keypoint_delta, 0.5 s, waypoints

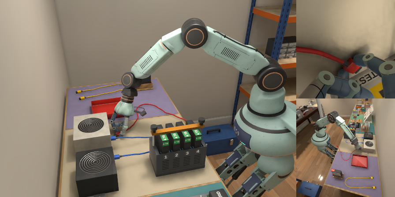R -147 746 999, -25 91 -33, -54 -42 -73, 25, tips 0 29 103, 20 11 147, -10 2 141. Base. Camera 757, -1 49 87, 100 2 0

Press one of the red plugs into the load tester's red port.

R500501500497498498502502504t500500499i502501500m494505500 B500500500
